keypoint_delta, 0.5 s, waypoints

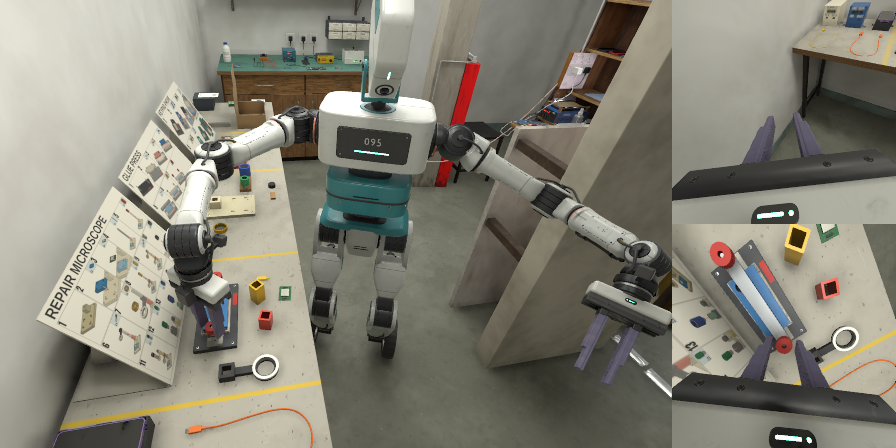R -253 684 492, 1 100 0, 87 -1 -49, 42. L 534 608 362, -51 60 -62, -77 0 63, 35. Base. Camera 1596, 3 60 80, 100 -5 0

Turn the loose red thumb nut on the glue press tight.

R500500500532499471468500529 L500500500 B500500500
